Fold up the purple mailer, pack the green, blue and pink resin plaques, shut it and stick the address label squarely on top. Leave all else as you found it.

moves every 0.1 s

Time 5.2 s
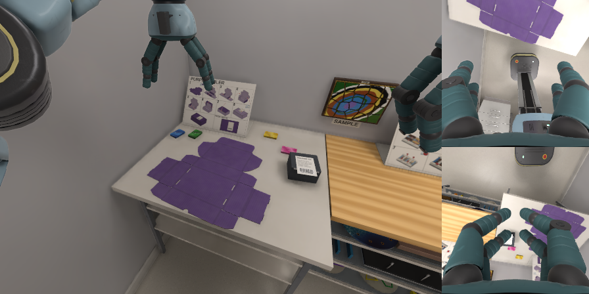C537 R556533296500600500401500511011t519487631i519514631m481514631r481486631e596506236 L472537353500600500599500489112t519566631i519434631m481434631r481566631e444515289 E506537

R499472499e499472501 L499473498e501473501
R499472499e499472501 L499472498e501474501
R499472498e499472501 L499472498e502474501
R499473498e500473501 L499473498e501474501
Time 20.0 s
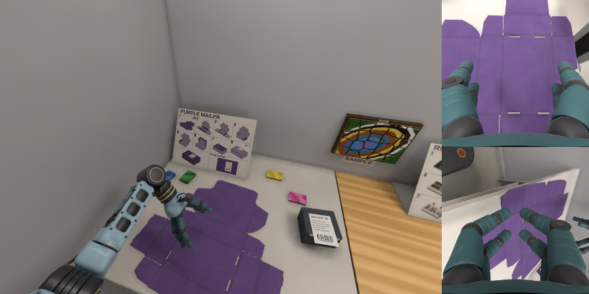C537 R519662277438573528433432530011t519486631i519514631m481514631r481486631e611598217 L474652337559577474460500408112t519566631i519434631m481434631r481566631e423614277 E506537

E500501
E505514
E513540
E522568
E526582
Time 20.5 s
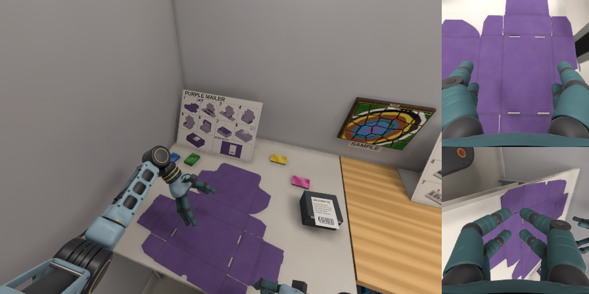C544 R521660276439573530434432532011t519486631i519514631m481514631r481486631e610595213 L479649338558577472456500410112t519566631i519434631m481434631r481566631e425611280 E509544

E524573
hold
hold
hold
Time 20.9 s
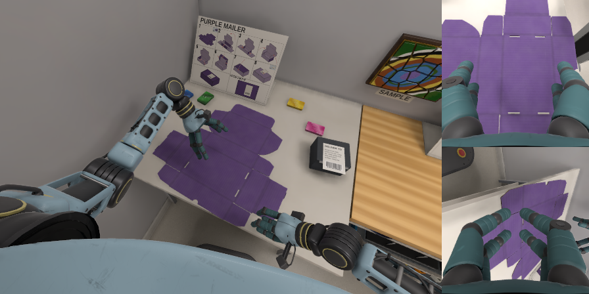C558 R525655277441573535437432537011t519486631i519514631m481514631r481486631e608590207 L488644342555577467449500414112t519566631i519434631m481434631r481566631e429606289 E513558

hold
hold
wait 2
R494514502 L500521499t500495500i500505500m500505500r500495500
R489528505 L500544498
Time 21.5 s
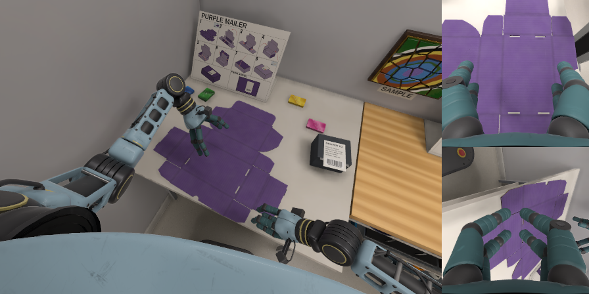C559 R525655277441573535437432537011t519486631i519514631m481514631r481486631e608590206 L488645342555577467449500414112t519565631i519435631m481435631r481565631e430606289 E513559

R484539507 L500562497t500495500i500505500m500505500r500495500
R483540508 L500565497t500496500i500504500m500504500r500495500
R485532507 L499555497t500493502i500511503m500511503r500489503
R487523505 L499541498t500498500i500502500m500502500r500498500
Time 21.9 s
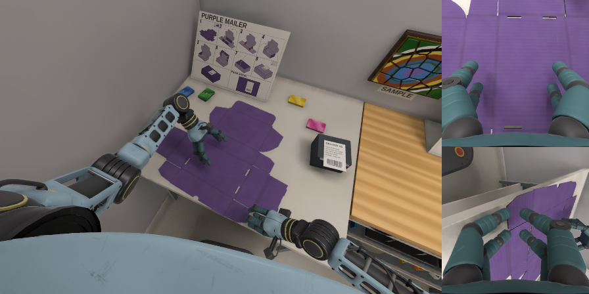C559 R520668280441573535437432537011t519486631i519514631m481514631r481486631e601600208 L488666342556576466449500414100t519558632i519442632m481442632r481558632e434606289 E513559

R488512505 L499523498t500492501i500512502m500512502r500488502
R489506505 Lt500503499i500496499m500496499r500503499
R492503505t500499500 L498512498500501501500t500503499i500497499m500497499r500502499
Lt500504499i500494498m500497499r500503499
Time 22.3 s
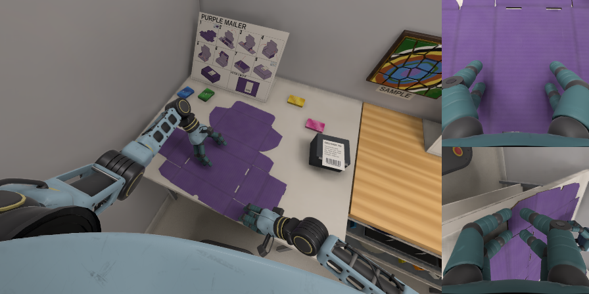C559 R517671283441573535437432537010t519488631i519514631m481514631r481488630e597603212 L488669344555577467449500414096t519557632i519445632m481444632r481555632e435606293 E513559

R495502505t500497501 Lm500497499r500504499
Rr500497502 Lm500496499r500504499
Lr500505500
Rt500496501 Lm500496499
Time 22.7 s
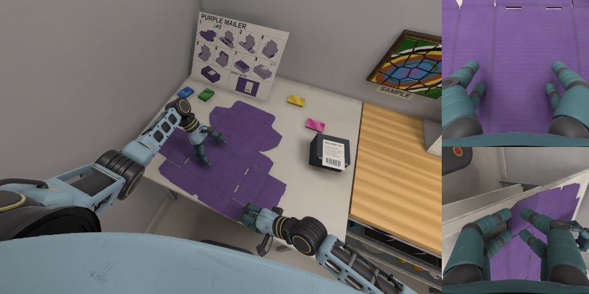C559 R516671283442573535437432537010t519488630i519514631m481514631r481488630e596604212 L488669344554577467448500414100t519558631i519442631m481444631r481556631e435606293 E513559

R497501504r500496502 Lr500506500
R496498502 Lm500495499
R496494502500500501500t500496502 Lr500507499
R495490502501500503500e501498496 Lm500494499
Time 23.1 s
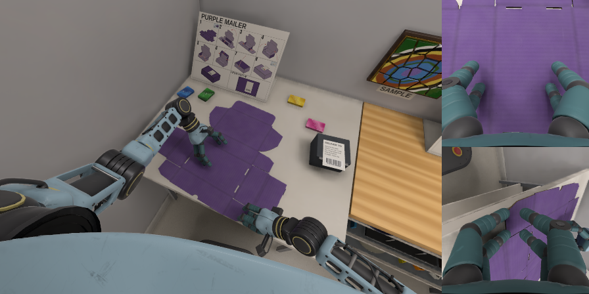C559 R516670282442573535437432538013t519484632i519514631m481514631r481484632e596604211 L488669343554577467448500415100t519558631i519442631m481444631r481556631e435605293 E513559

R494486503502500504500t500499501 Lr500507499
R493482504502499504500t500502499 Lm500493499r500507499
R490479507502499503500r500502500 Lm500492499r500507499
R488477509t500505498r500504499 Lr500507499
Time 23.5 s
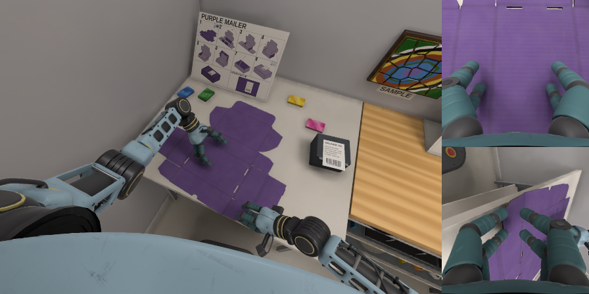C559 R514664283439570536440429536014t519484632i519514631m481514631r481479633e597603210 L488669344554577467448500415100t519558631i519442631m481444631r481557631e435605293 E513559

R483476512 Lm500492499r500507499
R479476515t500501500r500509498 Lm500492499
R482478514502500503500r500511497 Lr500506499
R492479507504500507500r500507498 Lm500495499
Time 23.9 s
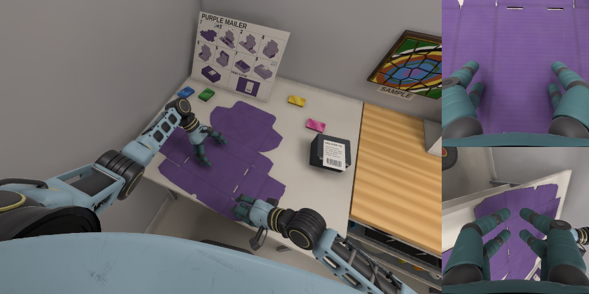C559 R509656286438569537441427535012t519486631i519514631m481514631r481486631e595605211 L488669343555577467448500415100t519558631i519442631m481441632r481560631e436606292 E513559

R506490497506500510500r500502499 Lr500504499
R517508490506499512500r500499500 Lr500503499
R520522488505500510500 Lm500495498
R519523491504500507500
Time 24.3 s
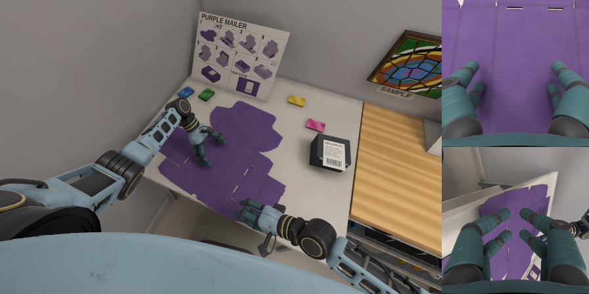C559 R513658283430558541450419530012t519486631i519514631m481514631r481486631e601599211 L488669343554577467448500415100t519558631i519442631m481441631r481560631e435606292 E513559

R514519494503500505500 Lr500502500
R510515496502500504500
R504511497502500505500 Lr500501500
R500510496502499505500e517483543 Lm500496499r500501500
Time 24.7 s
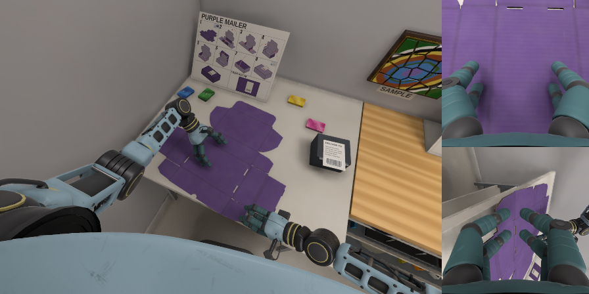C559 R516663281427552543455415527012t519486631i519514631m481514631r481486631e606595215 L488669343554577467448500415100t519558631i519442631m481441631r481560630e435606292 E513559

R508512497502500502500e519477554 Lr500500501
R512511499e515479543 Lr500499501
R512508500e508486523
Re503495508 Lm500497500r500498501
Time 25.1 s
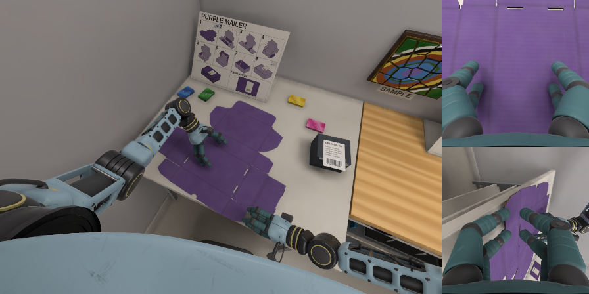C559 R519666280426551544456414526012t519486631i519514631m481514631r481486631e611589229 L488669343554577467448500415100t519558631i519442631m481441630r481561630e435606292 E513559

R500501500
R498500501499500500500 Lr500497501
Lr500497501
Lm500498500r500496501
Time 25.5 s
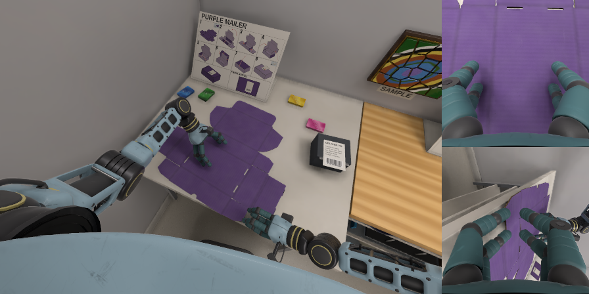C559 R519666280426551544456414526012t519486631i519514631m481514631r481486631e611588229 L488669343554577467448500415100t519558631i519442631m481441631r481560630e435606292 E513559

hold
Lr500496502
Lm500499500r500495502
R500501502
R500502504 Lr500494502
Lm500500501
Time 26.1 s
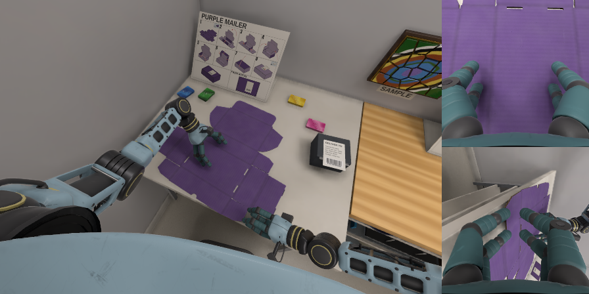C559 R519666280426551544456414526012t519486631i519514631m481514631r481486631e611588229 L488669343554577467448500415100t519558631i519442631m481440631r481560630e435606292 E513559

Lr500493502
hold
R499501502 Lm500501500
Lr500492502
Lr500492503
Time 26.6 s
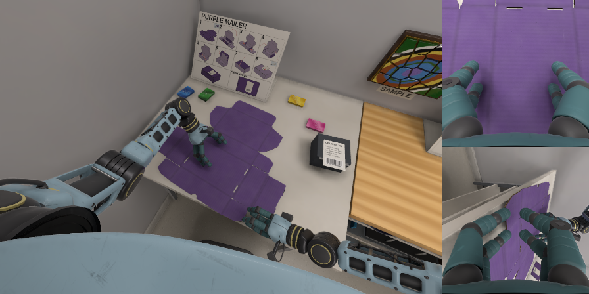C559 R519666281426551544456414526012t519486631i519514631m481514631r481486631e611589230 L488669343554577467448500415100t519558631i519442631m481440630r481560630e435606292 E513559

Lm500502501
Lr500491503
Lm500502501
Re499503492 Lm500503501r500490503
hold
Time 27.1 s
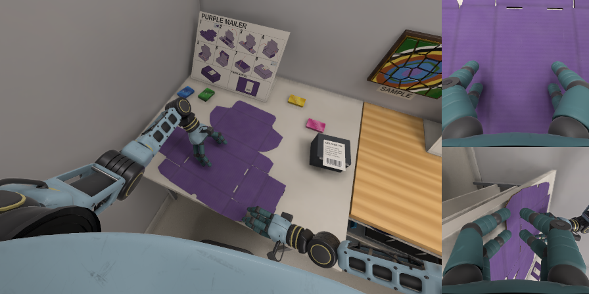C559 R519666281426551544456414526012t519486631i519514631m481514631r481486631e611589229 L488669343554577467448500415100t519558631i519442631m481440630r481560631e435606292 E513559

Lm500503502
Lm500504502r500489503
hold
Lr500488503
Lm500505502
hold
Lr500487503
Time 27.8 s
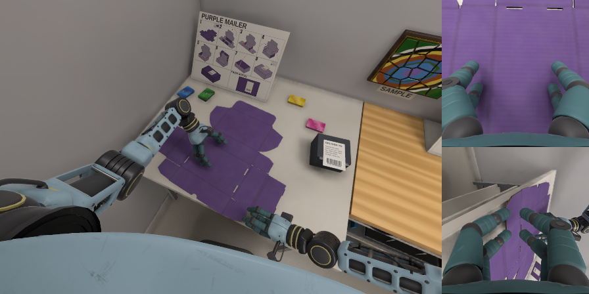C559 R519666281426551544456414526012t519486631i519514631m481514631r481486631e611589228 L488669343554577467448500415100t519558631i519442631m481440631r481560631e435606292 E513559

R493500502499499498500 Lm500506502
R494503503497500495500e483522457 L499512499499501499500
R496505502494501491500e476527447 L498513500499502499500
R501509503493502488500e473525453 Lm500507502r500486503
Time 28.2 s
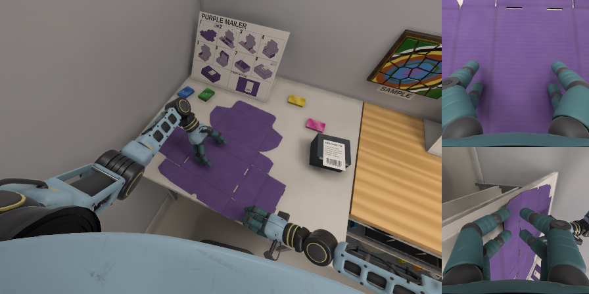C559 R517666281428555542453416528012t519486631i519514631m481514631r481486631e607595218 L488669344555577467448500415100t519558631i519442631m481440631r481560631e435605293 E513559

R501512505491503485500e471523466 L498513501m500507501
R499512507492503486500 Lr500486502
R496511508 Lm500508502
R494508509 Lm500508502r500485503
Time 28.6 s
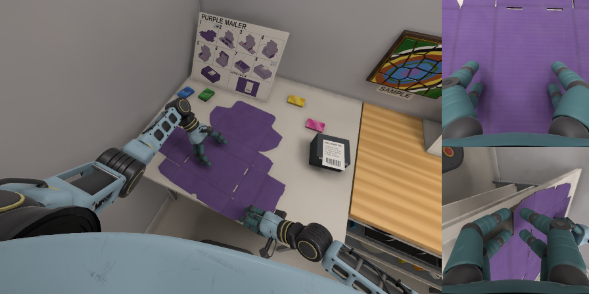C559 R517670282438568538442427536012t519486631i519514631m481514631r481486631e598602210 L488669344555577467448500415100t519558631i519442631m481441630r481560630e436605294 E513559

R492505509 Lr500484503
R492503508 Lm500509503
Lr500483503
Rt500497501r500497501
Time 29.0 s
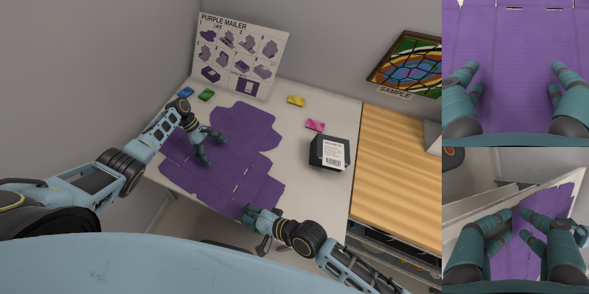C559 R515671283439569538441428537009t519488630i519514631m481514631r481488630e596604211 L488669344555577467448500415100t519558631i519442631m481440630r481560630e436605294 E513559

Lr500482503
Rt500496501 Lm500510503
Rr500496502
R497502504 Lm500511503r500482504
R495500505499500499500t500496502 Lr500481504
R494496506t500495502r500496502 Lm500512503
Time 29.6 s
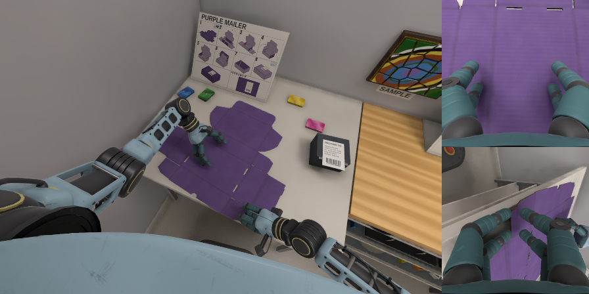C559 R515671283440570538441429537011t519486631i519514631m481514631r481486631e595604211 L487669345555577467448500415100t519558631i519442631m481440631r481560631e436605294 E513559

R492491507
R490485508500500501500r500497501 Lr500480504
R488480509 L498513499m500512503
R486478511t500502499r500502499 Lm500513503r500479504
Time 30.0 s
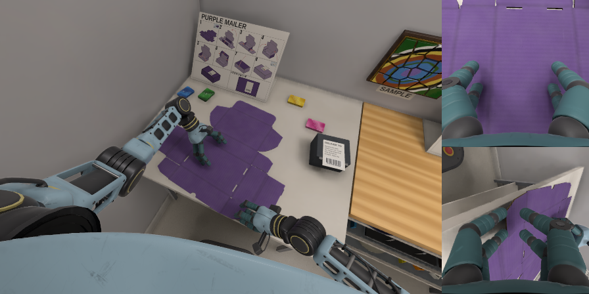C559 R513666284440570538440429538016t519481633i519514631m481514631r481480633e594605210 L487669345554577466447500415100t519558631i519442631m481440631r481559631e436604294 E513559

R481477514t500503499r500504499
R478477516501499502500t500504499r500505499 Lr500479503
R485478512503499505500t500504499r500505499 Lm500514503
R496482504505499508500r500505499 Lm500515503
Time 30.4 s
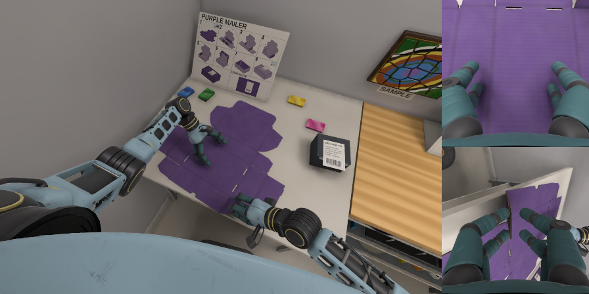C559 R508658287438568539442427536013t519485631i519514631m481514631r481484632e592607212 L488669344554577466446500416100t519558631i519442631m481440631r481559631e437604294 E513559

R510497495505499508500t500503499
R518514489502498507500t500501500 Lm500516503
R522527487 Lr500478503
R523531487499498503500r500502499
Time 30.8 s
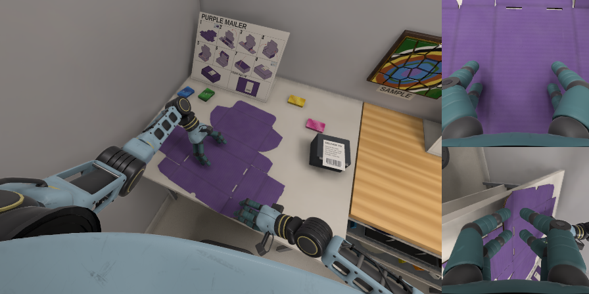C559 R513662283432562540447422533011t519486631i519514631m481514631r481487631e599601211 L487669344554577466446500416100t519558631i519442631m481440631r481559631e436604294 E513559

R517524491r500499500 Lm500517503
hold
Lm500518503
Lr500477503
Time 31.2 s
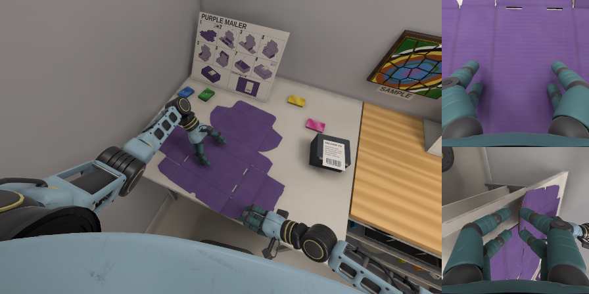C559 R517666281431561539448421532011t519486631i519514631m481514631r481487631e603598212 L487669344554577466447500415100t519558631i519442631m481440631r481559631e436604294 E513559

Lm500518503
Lm500519503
R494502504 Lr500476503
R485506508
R476508513500501500500 Lr500476504
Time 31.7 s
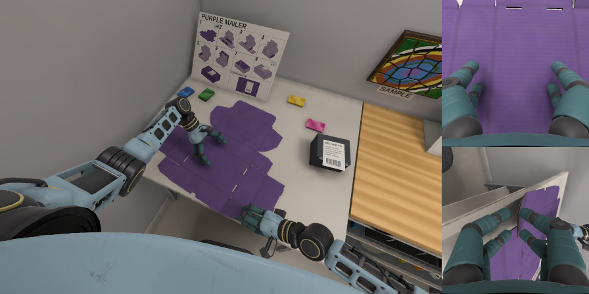C559 R514667282431561539448421532011t519486631i519514631m481514631r481487631e601600213 L487669344554577466447500415100t519558631i519442631m481440631r481559631e436604294 E513559

R469509518500502499500 Lm500520504r500475504
R473507518496508503500
R484503514488515510500
R496500508480522517500 Lm500521503
